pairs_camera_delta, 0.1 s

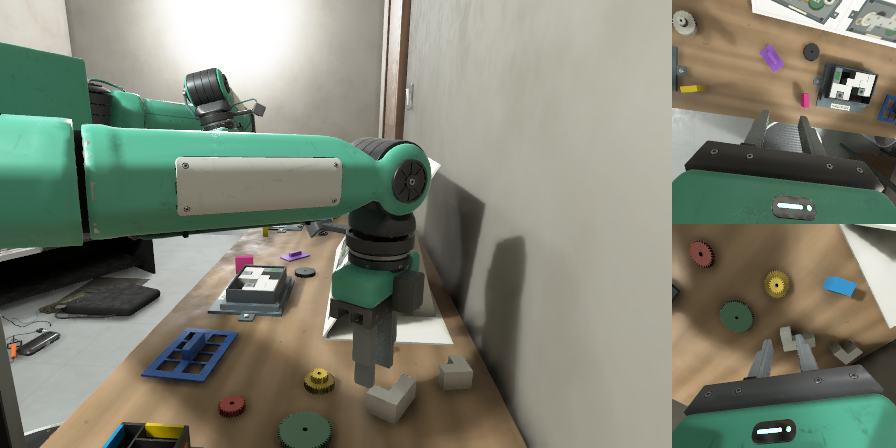R 43 154 456, -1 97 25, 55 -20 81, 34. L -214 -82 895, 25 95 19, -5 21 -98, 43. Base. Camera 1124, 2 -97 -25

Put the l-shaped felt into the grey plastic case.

R: position x=+0 y=+14 z=+2 rotation rx=-0.4 ry=-0.2 rz=+0.7 | L: position x=-1 y=+0 z=+0 | base forward=+0 left=+0 turn_left=+0.0
